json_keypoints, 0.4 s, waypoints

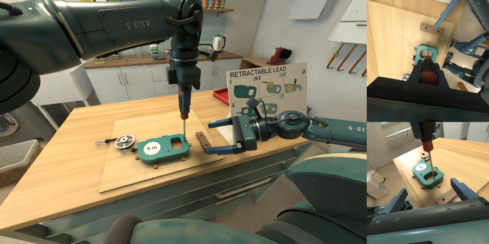R 338 -225 107, 51 77 -39, 83 -56 -1, 110. L 409 -158 200, -1 0 -100, -99 11 1, 29. Base. Camera 109 -33 395, 73 -30 -62, -38 -93 0
{"right": {"points": [276.9, -317.1, 153.6, 284.3, -188.8, 107.8, 392.3, -261.2, 106.8]}, "left": {"points": [409.7, -158.1, 319.8, 384.7, -155.5, 199.9, 433.2, -160.8, 199.6]}, "base": [0.0, 0.0, 0.000]}

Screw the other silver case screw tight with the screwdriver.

{"right": {"points": [277.2, -316.4, 153.3, 284.5, -188.1, 107.5, 392.5, -260.5, 106.4]}, "left": {"points": [407.7, -158.2, 320.4, 400.2, -165.6, 200.5, 414.4, -150.9, 200.4]}, "base": [-0.7, 0.3, 0.000]}
